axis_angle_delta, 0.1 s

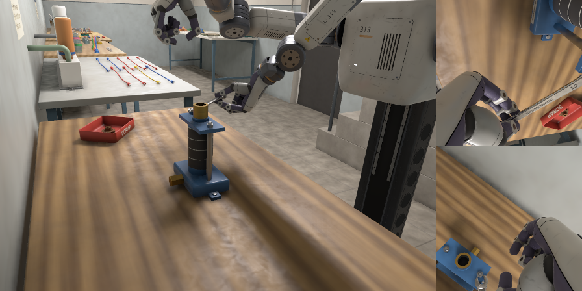R 683 -116 1070, -21 20 -96, 98 4 -21, 14, tips 17 26 107, 17 67 108, 6 43 74, -10 41 66, -22 39 59. L 546 -171 923, 52 -84 -13, 11 -9 99, 0, tips 14 -40 123, 23 -52 126, 6 -52 124, -10 -43 56, -22 -42 50. Base. Camera 1021 541 1136, -51 -77 -38, -84 55 3

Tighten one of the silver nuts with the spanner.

right position: 0.0 -0.1 0.0; gripper: 1.4; thumb: 0.0 0.0 0.0; index: 0.0 0.0 0.0; middle: 0.0 0.0 0.0; ring: 0.0 0.0 0.0; little: 0.1 0.0 0.0
left position: 0.4 0.0 0.1; rotation: 0.45 -0.86 0.23 0.1; thumb: 0.5 -3.5 -2.0; index: -0.6 2.3 -1.3; middle: -0.1 1.7 -1.0; ring: 0.0 0.1 0.0; little: 0.0 0.0 0.0
base: 0.0 0.0 0.0
